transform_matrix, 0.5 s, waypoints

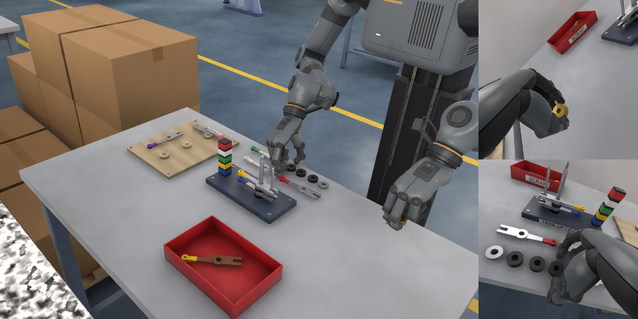R 448 -60 4, -4 32 -95, 100 -7 -6, 20, tips 17 21 108, 26 72 109, 6 43 75, -13 40 67. L 475 279 76, 1 0 -100, -100 4 -1, 21, tips 17 -27 123, 25 -65 125, 6 -64 124, -14 -42 56. Base. Camera 1130 561 619, -53 -65 -55, -78 62 2
right matrix: 0.085 0.996 -0.039 0.448 0.944 -0.068 0.322 -0.060 0.318 -0.065 -0.946 0.004; gripper: 0.020; thumb: 0.017 0.021 0.108; index: 0.026 0.072 0.109; middle: 0.006 0.043 0.075; ring: -0.013 0.040 0.067
left matrix: -0.043 -0.999 0.008 0.475 -0.999 0.043 -0.004 0.279 0.004 -0.008 -1.000 0.076; gripper: 0.021; thumb: 0.017 -0.027 0.123; index: 0.025 -0.065 0.125; middle: 0.006 -0.064 0.124; ring: -0.014 -0.042 0.056
base: 0.000 0.000 0.000

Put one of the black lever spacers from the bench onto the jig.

right matrix: 0.086 0.995 -0.042 0.448 0.942 -0.067 0.329 -0.060 0.325 -0.068 -0.943 -0.003; gripper: 0.011; thumb: 0.017 0.026 0.108; index: 0.025 0.062 0.109; middle: 0.006 0.043 0.074; ring: -0.013 0.040 0.066
left gripper: 0.006; thumb: 0.018 -0.042 0.119; index: 0.025 -0.057 0.123; middle: 0.005 -0.055 0.121; ring: -0.013 -0.042 0.056
